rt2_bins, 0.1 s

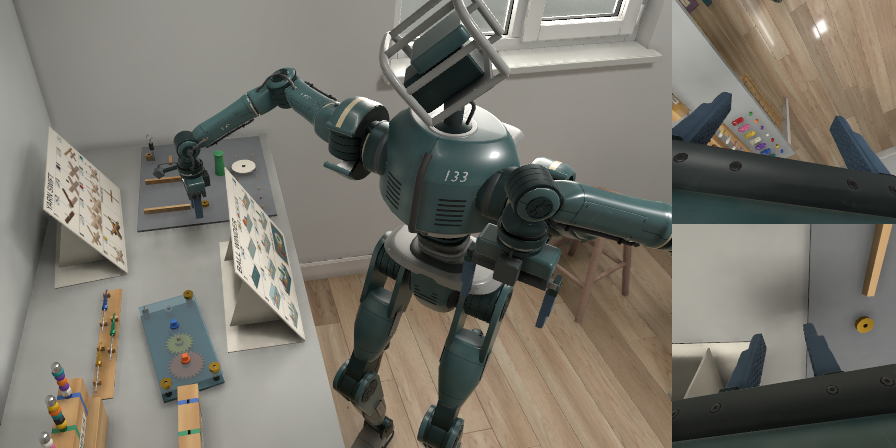R 135 -677 869, 0 1 -100, -54 -84 -1, 43. L 358 260 1248, 0 0 -100, -4 100 0, 110. Base. Camera 1054 414 1932, -65 -43 -63, -57 82 2

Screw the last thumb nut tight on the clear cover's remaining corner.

0 114 117 126 127 127 143 156 128 128 128 128 128 128 0 128 128 128
